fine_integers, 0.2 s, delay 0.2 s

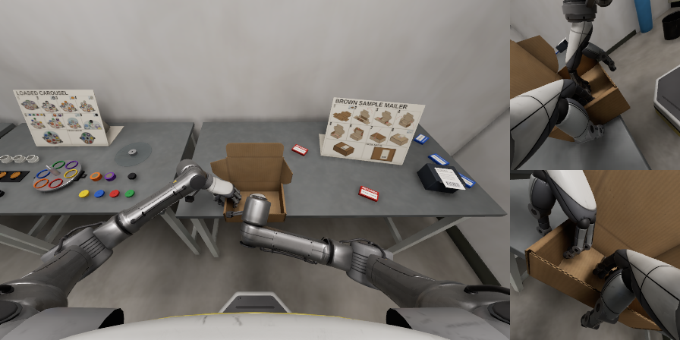R 471 4 23, -9 0 -100, 99 -7 -9, 82, tips 11 2 134, 25 100 135, 7 100 135, -11 101 131. L 518 121 29, 0 0 -100, -3 100 0, 32, tips 16 -33 134, 25 -82 136, 6 -82 136, -11 -81 132. Base. Head 0 50. Camera 127 0 722, 64 0 -77, 0 -100 0
47148,379,2288,-22497,-20979,1063,8227,1056,154,13393,2527,10000,13544,682,10002,13506,-1138,10054,13145,51790,12065,2933,540,-31408,47,3236,1574,-3347,13412,2540,-8177,13576,626,-8229,13593,-1126,-8136,13197,0,0,0,4,8717

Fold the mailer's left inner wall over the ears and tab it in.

47087,242,1069,-22155,-20759,1478,9039,1102,159,13400,2556,9999,13544,782,11702,13606,-1135,10016,13141,51992,12584,3345,620,-31375,792,2792,1574,-3647,13412,2447,-8030,13483,630,-8208,13489,-1125,-7981,13110,2,1,2,-4,8712
